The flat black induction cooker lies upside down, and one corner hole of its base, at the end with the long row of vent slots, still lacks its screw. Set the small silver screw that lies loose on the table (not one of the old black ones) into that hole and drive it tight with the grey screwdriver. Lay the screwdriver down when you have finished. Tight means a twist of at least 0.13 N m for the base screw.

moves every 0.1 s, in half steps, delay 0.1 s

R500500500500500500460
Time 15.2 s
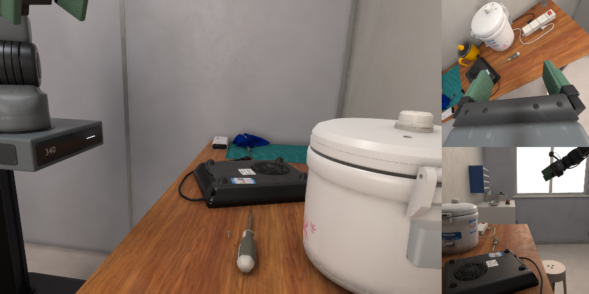C514 R438480362581552473457521412094e365420445

R508512502500498500460
R521530507498492501460
R539554511497488503500
R554574517495484505460
R561584518495480505460
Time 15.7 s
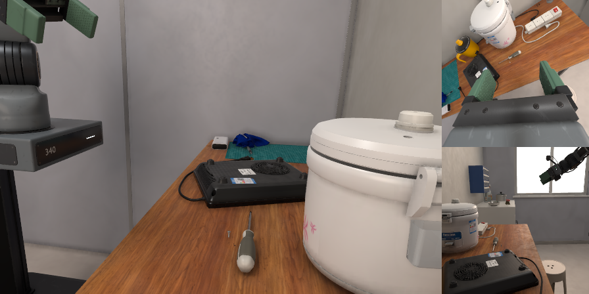C514 R446490364582553478464518409074e369420438

R563588521493478504460
R563588519493478504465
R563590521493480504500
R563590521495480503500
R561588518495478503500
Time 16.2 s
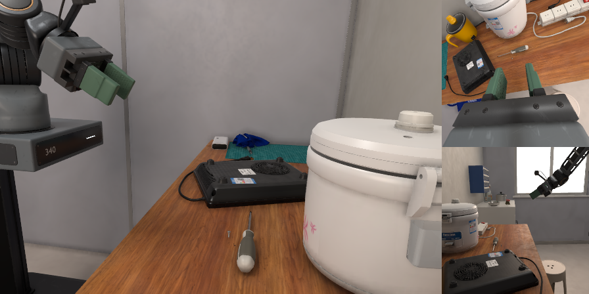C514 R463513369583555491482512402030e385425420

R561586518493478504500
R561586518493480504500
R563588521493480504500
R563588519493478503500
R563588519493478503500
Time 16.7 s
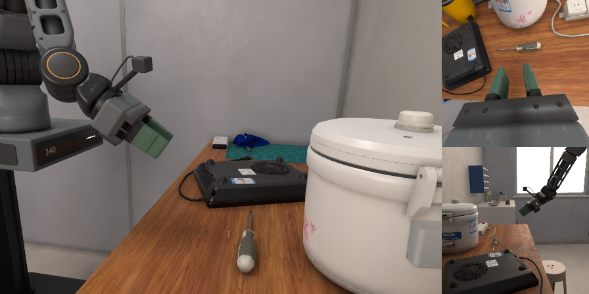C514 R479536374581558504501506400030e404438407

R563588519495480505500
R561586518495480505500
R560582518493480503500
R548568515494484501500
R537550511496488501500
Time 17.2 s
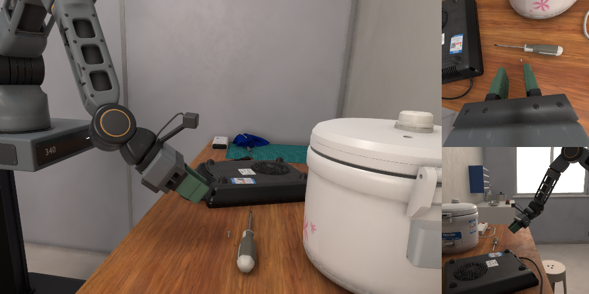C514 R494557379578561515518501402030e420456401

R521528505498492501500
hold
hold
R500500500
hold
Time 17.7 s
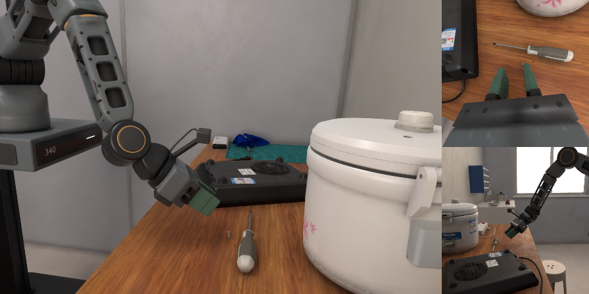C514 R497561379577562517522500402030e422460400

hold
hold
R515508497500500500495
R530518497
R542528497
R544528498
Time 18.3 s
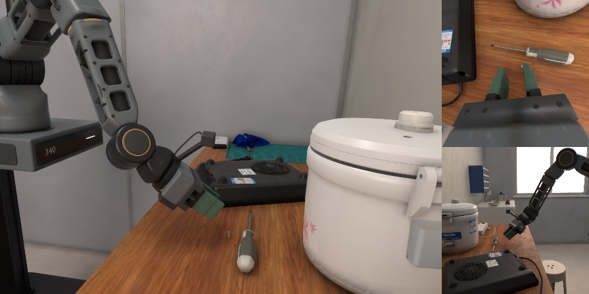C514 R501564379577562517522500402025e425465400

R537526498
R529520499
R517510498
R504502499
hold
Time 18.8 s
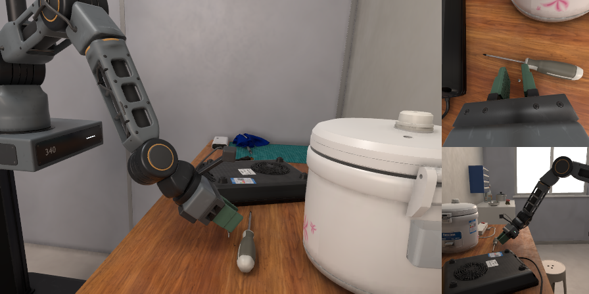C514 R509569378577562517522500402025e429471400

hold
hold
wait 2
R500506498
R500514498
R500518498
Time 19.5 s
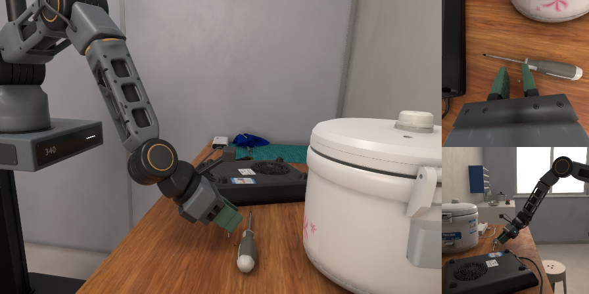C514 R509570378577562517522500402025e429472400

R500516498
R500508498
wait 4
R500500500500500500475
hold
hold
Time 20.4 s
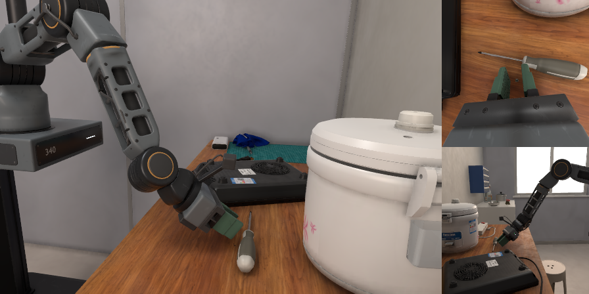C514 R509572378577562517522500402025e429474399

hold
hold
hold
hold
hold
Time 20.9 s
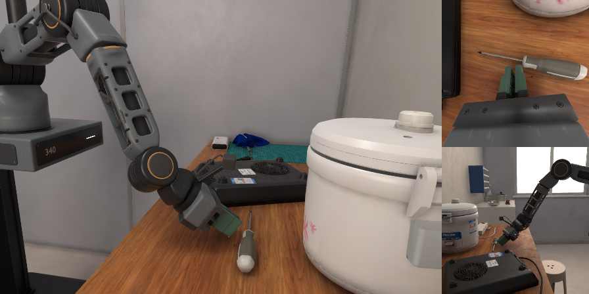C514 R509572378577562517522500402005e429474399

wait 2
R500478500
R500456502
R495446511500492498500
R490454526502484499500
R483472539503474497500
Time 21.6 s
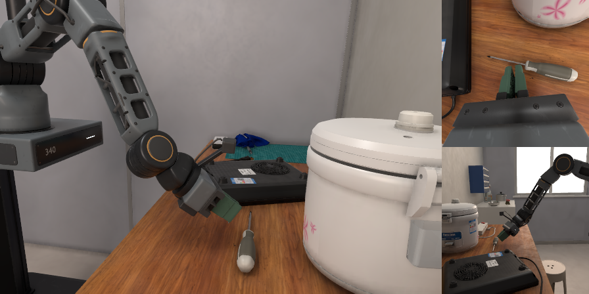C514 R508563380576561521527500404005e427467401

R476490552503466495500
R472500559505462495500
R472502559505462495500
R472502559506462493500
R472502559506460493500
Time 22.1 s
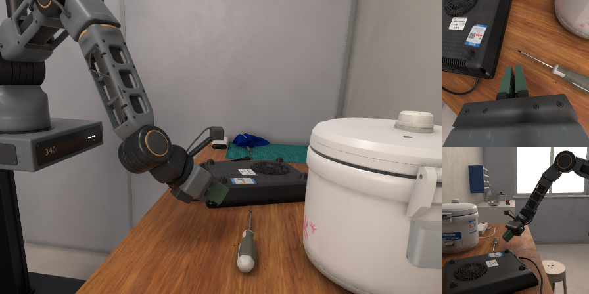C514 R501562395568556547556501417005e426466401

R470502559503460495500
R470500559503462495500
R470500557503464495500
R474502551505466495500
R478502540505472497500
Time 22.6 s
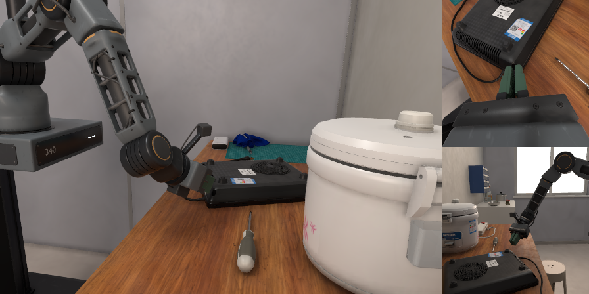C514 R493562410551551569580500440005e428467403

R485500527503480497500
R492500515500490498500
R497500505
hold
hold
hold
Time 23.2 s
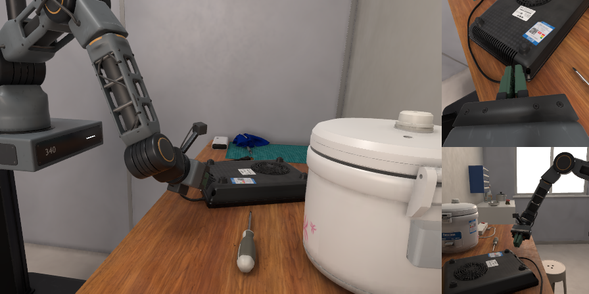C514 R491562414546550574585500447005e429467403

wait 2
R516502502500498500500
R530504505
R536506506500498502500
R534504506
R522508503
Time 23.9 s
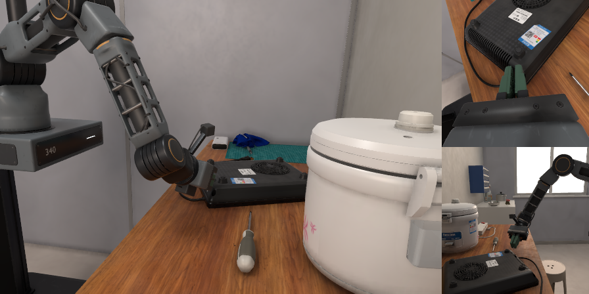C514 R496563414544550574586501449005e431471405

R510512500
hold
hold
hold
hold
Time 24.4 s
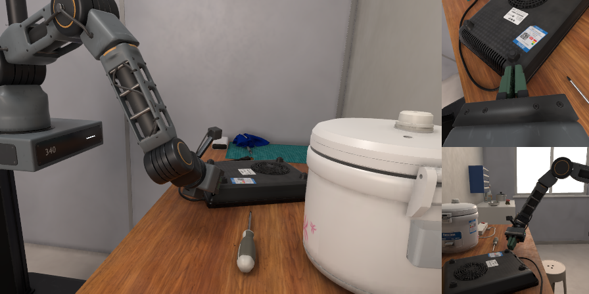C514 R498565415544551574586501449005e432473405

hold
R500502500
R500504500
hold
R500502500
R500504500
hold
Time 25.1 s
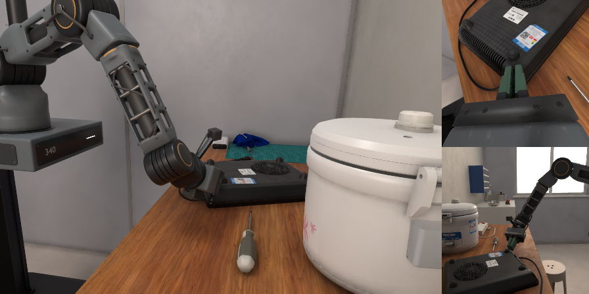C514 R498565415544550574586501449005e432474405

R500504500
hold
R500500500
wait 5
R500500500500500500520
hold
hold
hold
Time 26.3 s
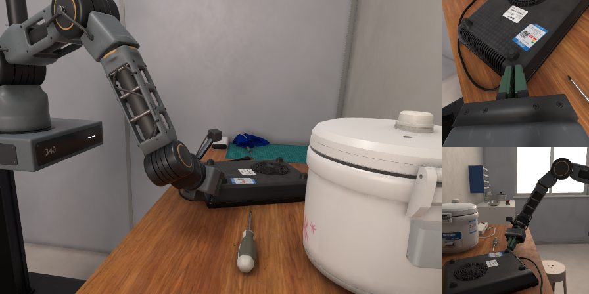C514 R498566415544551574586501449008e432474405

hold
hold
hold
hold
R496480491
R492460480500500500540
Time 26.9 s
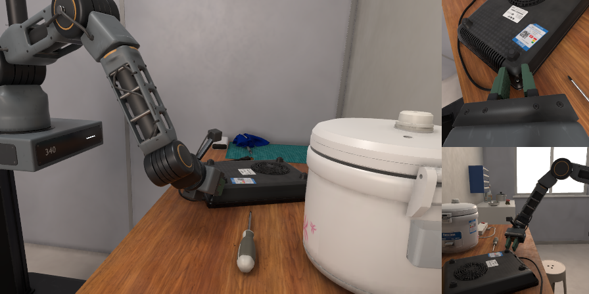C514 R498566415544551574586501449025e432473404

R500450463498502501540
R510452447495506503540
R525452428493512504540
R532452413492516506540
R537456410492516508540
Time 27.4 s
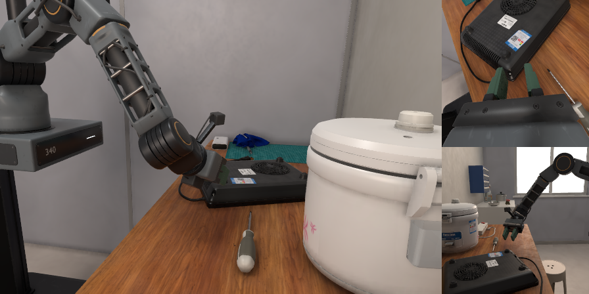C514 R501553401547555569582501443043e427467401

R538458408490516508539
R538456408490516506500
R538454408490516506500
R537458412490516506500
R535460420490514506500
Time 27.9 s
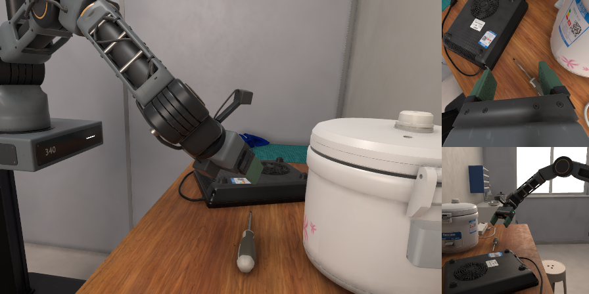C514 R511541377552564557573501432087e426473396

R527470436493512504500
R518480457495508503500
R509490478
R504496491500502500500
hold
